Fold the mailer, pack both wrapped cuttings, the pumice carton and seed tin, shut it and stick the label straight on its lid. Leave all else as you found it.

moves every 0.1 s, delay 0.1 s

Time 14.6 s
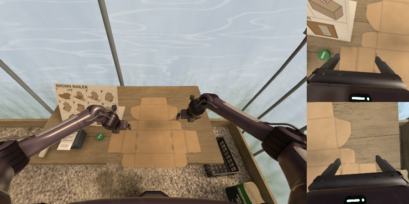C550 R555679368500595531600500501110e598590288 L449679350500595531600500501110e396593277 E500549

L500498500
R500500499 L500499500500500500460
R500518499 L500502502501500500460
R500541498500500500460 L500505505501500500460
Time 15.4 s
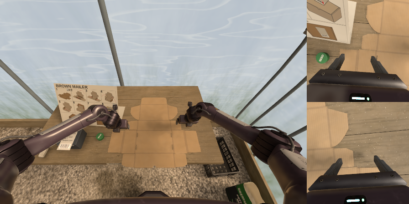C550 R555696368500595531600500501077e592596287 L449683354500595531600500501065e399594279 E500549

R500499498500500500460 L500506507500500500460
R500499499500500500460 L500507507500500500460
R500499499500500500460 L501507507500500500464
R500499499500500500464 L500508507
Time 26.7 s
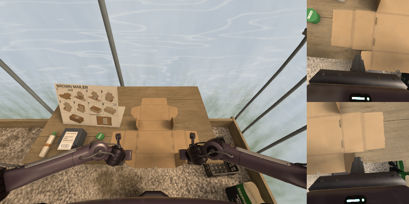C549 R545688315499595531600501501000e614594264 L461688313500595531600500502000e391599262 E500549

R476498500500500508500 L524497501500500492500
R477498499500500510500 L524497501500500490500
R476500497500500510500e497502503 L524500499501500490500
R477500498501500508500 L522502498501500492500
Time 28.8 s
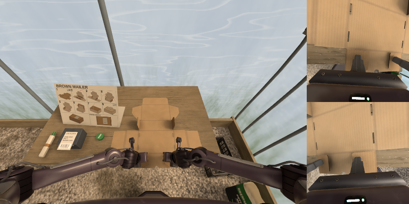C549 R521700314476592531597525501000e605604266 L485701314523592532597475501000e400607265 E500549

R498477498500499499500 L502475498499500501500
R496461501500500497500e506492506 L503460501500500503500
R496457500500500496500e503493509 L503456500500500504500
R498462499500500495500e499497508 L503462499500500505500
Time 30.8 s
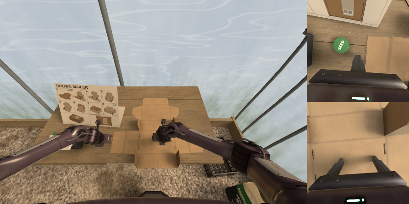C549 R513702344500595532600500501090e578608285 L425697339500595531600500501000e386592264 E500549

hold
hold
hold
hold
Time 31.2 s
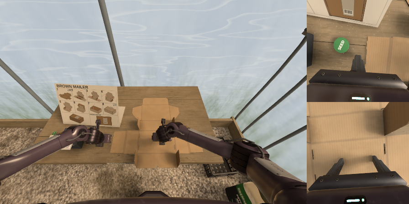C549 R513702344500595531600500501090e578608285 L425697339500595531600500501000e386592264 E500549

hold
L501500500
L501500501
hold
R501509499
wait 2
L508507500
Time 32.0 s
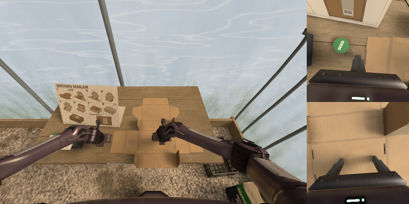C549 R513702344500595531600500501090e578608286 L425697339500595531600500501000e387592264 E500549

L513515500
L510514500
L504508500
L505504500
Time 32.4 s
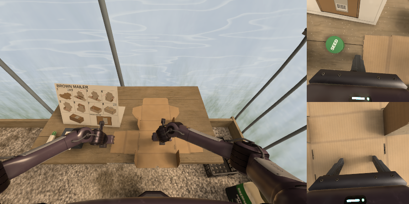C549 R513702344500595531600500501090e578608285 L428702339500595531600500501000e390596265 E500549

L509503500
L513503500
L514503500
L512502500
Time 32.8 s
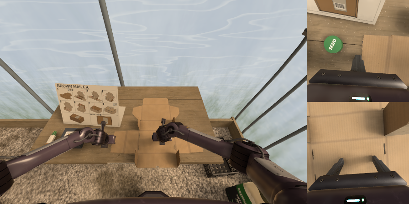C549 R514702344500595531600500501090e578608286 L430702340498595531600501502000e391597267 E500549

L510501500
L510500500
L510499500
L509497500
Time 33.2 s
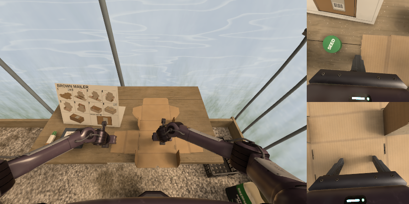C549 R514702344500595531600500501090e579608286 L431702340497595531600502502000e392597266 E500549

L509495500
L510491500
L511487500
L512485500e496494502
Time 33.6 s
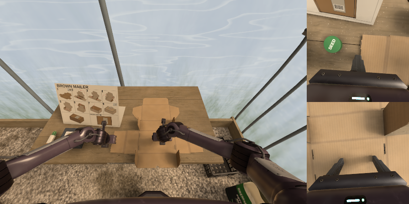C549 R514702344500595531600500501090e579608286 L431700339497595531600502502000e390596266 E500549

L514483500
L516481500
L518481500
L521483500
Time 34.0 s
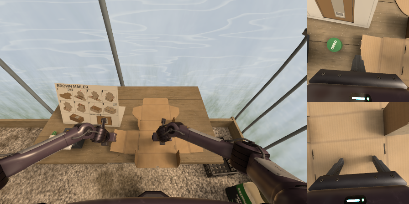C549 R514702344500595531600500501090e579608286 L434691340498595531600502502000e389593267 E500549

L523486500
L526490500500501496500
L529494500500501494500
L530499500500501491500
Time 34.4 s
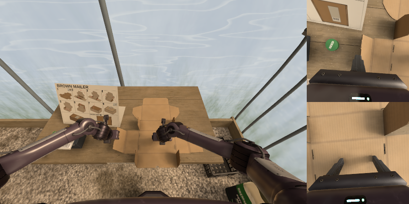C549 R514702344500595531600500501090e578608286 L441686340501595531600499501000e390594268 E500549

L528499500500500489500
L527501500500500490500
L526505500500500492500
L527512500500500495500e511509506
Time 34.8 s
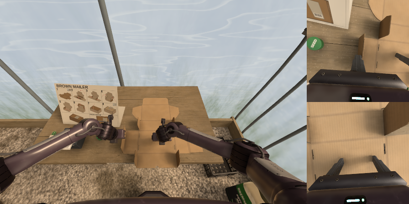C549 R513702344500595531600500502090e578608286 L453686340514594531599485501000e392597268 E500549

L528518500500500497500
L523522500500500497500
L517525500500500496500
L509525500500500495500
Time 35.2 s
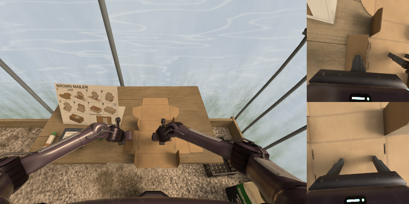C549 R513702344500595531600500501090e578608285 L463694340519593531598479501000e398602270 E500549

L504519500500500496500
L499498499502500499500
L496476499503499501500
L494463499503499502500
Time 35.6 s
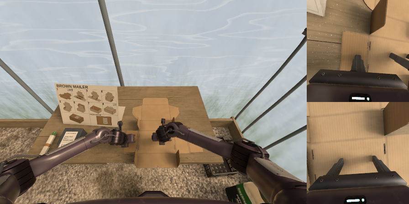C549 R513702344500595531600500501090e578608286 L465695339523591534597475501000e397602268 E500549

L492458500503500502500e482482498
L485459500502500502500
L478463501502499502500
L469474500503499502500
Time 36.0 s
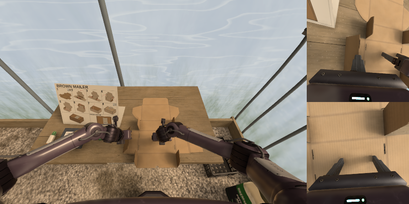C549 R513702344500595531600500501090e578608286 L458677339520591538598478501000e388594265 E500549

L464487500503499502500
L467508500502500502500
L475527500502500502500
L488541500503499502500
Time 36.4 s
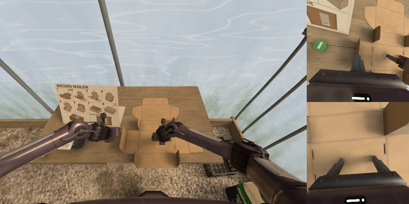C549 R513702344500595531600500501090e578608286 L444680339517590541598481501000e383589260 E500549

L499546499503499502500
L502530499502500501500
L502510499
Le500498503
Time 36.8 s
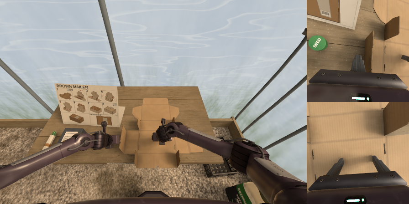C549 R513702344500595531600500501090e578608285 L443692339515589544598483501000e386595259 E500549

hold
hold
hold
hold
L507513501498500498500
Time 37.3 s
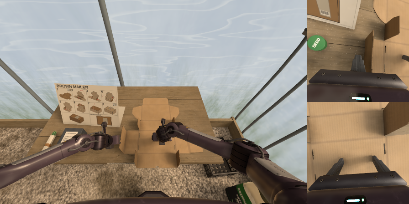C549 R513702344500595531600500501090e578608286 L444693339515588544598483501000e386594260 E500549

L514526501496500496500
L513523501497501496500
L509514500500500496500
L510507500
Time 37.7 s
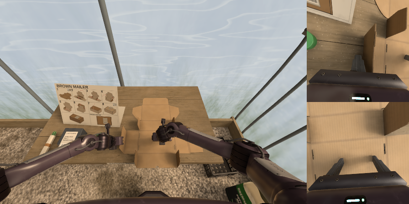C549 R513702344500595531600500501090e578608286 L448700339521589541597477501000e391599262 E500549

L513505499500500500500
L509502499
L508499499
L508493499
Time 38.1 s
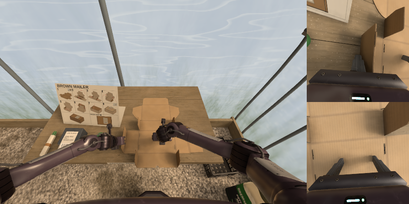C549 R514702344500595531600500501090e578608286 L451700340520589541597477502000e392600262 E500549

L509487499
L512481499
L516477499
L523474499
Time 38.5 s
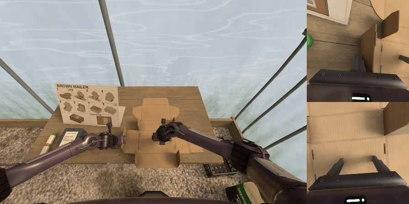C549 R514702344500595531600500501090e579608286 L452693340519589541598478502000e390598262 E500549

L529473499e500497507
L536476499
L536484499
L518498499
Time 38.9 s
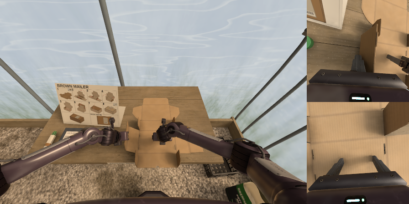C549 R514702344500595531600500501090e579608286 L460683340519589541598478503000e391597265 E500549

R501508499 L494511499
R501503499 L477510499500501500500
R501495499499500500460 L473496501499503503500
R502484499500500500460 L481470514499515506500
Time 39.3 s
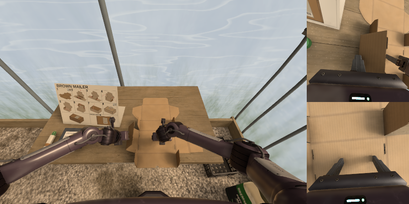C549 R514701343500595530600500502090e579608284 L455684339519589540598479501000e387594262 E500549

R505476498501500500460e510494501 L497454521498528509540
R526485496e523491497 L519459504497534511540
R549497497500500500460e535489491 L538474482496535511540
R560502496500500501460e540487486 L548498474496534511540
